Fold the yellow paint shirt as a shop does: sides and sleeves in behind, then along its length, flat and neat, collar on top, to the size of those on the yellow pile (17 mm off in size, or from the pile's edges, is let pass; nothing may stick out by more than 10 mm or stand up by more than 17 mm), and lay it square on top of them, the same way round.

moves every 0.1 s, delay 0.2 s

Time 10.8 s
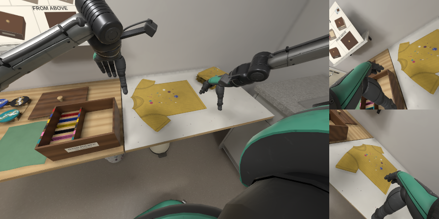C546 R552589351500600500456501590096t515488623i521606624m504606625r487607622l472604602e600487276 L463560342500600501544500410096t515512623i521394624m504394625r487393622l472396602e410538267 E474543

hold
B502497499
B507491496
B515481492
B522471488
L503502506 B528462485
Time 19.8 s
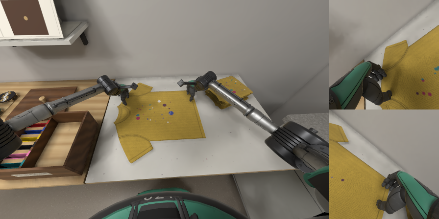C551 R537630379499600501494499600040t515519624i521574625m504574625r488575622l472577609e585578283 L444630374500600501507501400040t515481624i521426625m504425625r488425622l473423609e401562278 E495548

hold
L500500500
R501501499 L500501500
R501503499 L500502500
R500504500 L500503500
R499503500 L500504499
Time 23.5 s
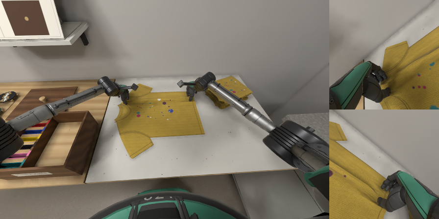C551 R537632380499600499494501600025t515526625i521566626m504567625r488568622l472570609e584578284 L444631375500600501507501400024t515472624i521434625m504432625r488434622l472432609e402563279 E495548

Rt500502500i500499500m500498500r500498500l501497500 Lt501488497i500506499l500502500
Rt500508498i500496499r500493500l501493500 Lt501485495i500508498m500505499r500501500
Rt501516496i500492498m500497499r500494500 L500504500t501490496r500502500l500502500
R501504499t502521493i499489497m500495498l500496500 Lt500497499i500503499m500503500r500503500l500502500
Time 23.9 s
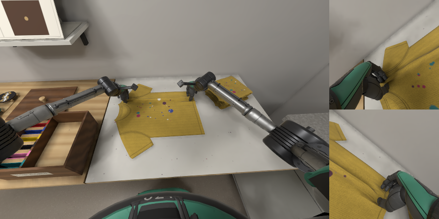C551 R537632380499600499494501600023t515527624i521565625m504565625r488566622l472568609e584578284 L444631374500600501507501400007t516459621i521439624m504436624r488437622l472436609e402563278 E495548

Rt501513496i499493498m500497499r500498500 Lt500502501i500501501m500501501l500502500
Rt500504499r500498500l500498500 Lt499504502i500499501m500500501r500502500
R500503500t500499501i500499500m500500501r500498500 L500504499t499505502l500502500
R500504500t500496502i500500501r500498500l500498500 Lt499505502i500498501r500502500
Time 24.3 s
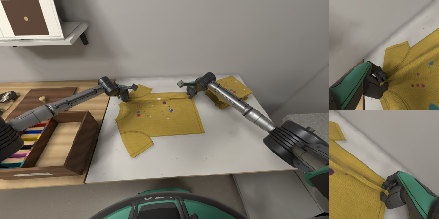C551 R537632380499600498494501600002t516542620i520558623m504561623r488560622l473562609e584578284 L444631375500600501507501400004t516458621i521441624m504439624r488440622l472438609e402563278 E495548

Rt500495502i500501501m500501501r500498500l500498500 Lt500504502
Rt499495502 Lt500504501i500497501m500499501
Rm500501501r500499500l500499500 Ll501501500
Rt500496501i501503501r500501500l500501500 Lt500504501r500499500l501500500
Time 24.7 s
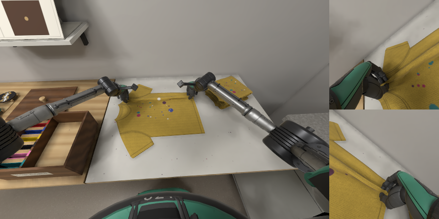C551 R537632380499600499494501600005t516538622i520557624m504560624r488558622l473559609e584578284 L444631375500600501507501400007t515462623i521441624m504438624r488442622l472440609e402563278 E495548

Rt499496502r500504500l500504500 Li501499502m500501501r500497500l500497500
Rt500499501m500502501r500499500l500499500 Lt500500501i500498500m500499500r500499500l499500500
Rt500506499i500499500m500500501r500498500l500498500 L500504499t501492498i500502500m500502500r500501500l500501500
Rt501511497i499495499m500498500 Lt501486496i500505499m500503499r500503500l500503500
Rt501513495i499494498m500497499l500499500 L500504500t501486495i500506498m500504499
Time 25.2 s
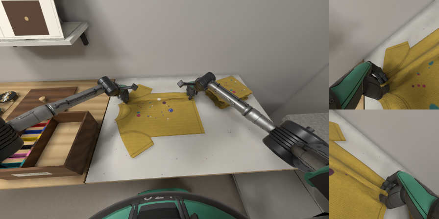C551 R537632380499600499494501600007t515537623i521558624m504561624r488558622l472560609e584578284 L444631375500600501507501400009t516464624i521441624m504439625r488441622l472439609e402563278 E495548

Rt502520491i499489496m500494498r500498500l500499500 Lt502480491i500511496m500507498r500502500l500502500
Rt503526486i499485494m500493497l500498500 Lt503475487i499514494m500508497
Rm500494498 Li499515494r500501500
Ri500484494 Lt503475487r500501500l500501500
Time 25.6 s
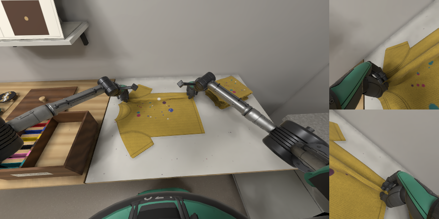C551 R537632380499600499494501600000t515543622i520557624m504557623r488556622l472558609e584578284 L444631374500600501507501400000t516456622i521442624m504443624r488444622l472442609e402563278 E495548

Rt504526487m501494498r500499500 L500504500499500500500i499516494m501506498r500502500
Rt504526486l500499500 Lt503474486l500502500
Rt504526486i500483493m500493497r500499500 Li499517493
Rr500499500l500499500 Lm500507497r500501500
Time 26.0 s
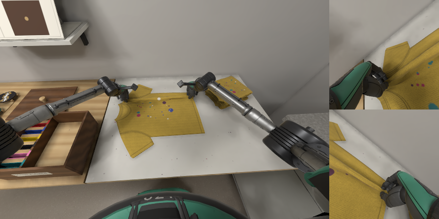C551 R537632380499600499494501600000t515544622i521557625m504557624r488554622l472556609e584578284 L444631374500600501507501400000t516456622i520442624m505444624r488446622l472443609e402563279 E495548

Rm500493497
Ri497483493r500499500l500499500
Li500518493
Rt503526486
R501503499499500499500 L499503500
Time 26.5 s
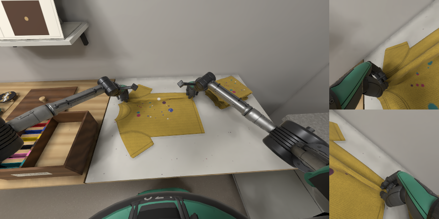C551 R537632380499600499494501600000t516545622i523557625m504555623r488553622l472555609e584578284 L444631374500600501507501400000t516456622i520442624m504444624r488446622l472444609e402563278 E495548

R501501499i498482493m501494498 L500501500t503473486
R501498499l500499500 L500497499l500501500
R501493498r500499500 L500493498r500501500
R500488497i497481492m500493497 L500488497t503473485i499519493m500507497
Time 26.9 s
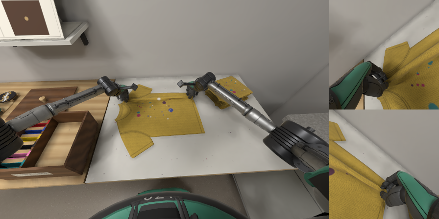C551 R537632379500600498494502600000t516545622i523557625m504555624r488553622l472555609e584578283 L444631374500600501507501400000t516456622i521442625m504445624r488447622l472444609e401563278 E495548

R500484496t503526486r500499500 L500484496
R500481495t503526486r500499500 L500481495
R501479494m501492497l500499500 L500479494t503473485i500520492m501508497r500501500l500501500
R501477493r500499500 L500478493
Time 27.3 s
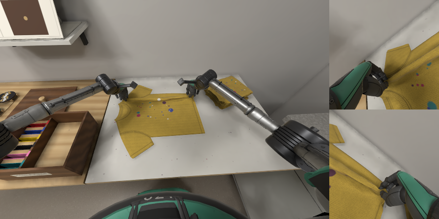C551 R537627378500600498494502600000t517546621i527555625m503555624r488552622l472554609e586577283 L444626372500600500507500400000t516455622i520441626m504445624r488447622l472445609e399561277 E495548

R501476491t503526486 L500476491t503472485
R501475489500500500500 L500475489r500501500
R500474486l501499500 L501474487
R501473485 L501473484l501501500e488487494
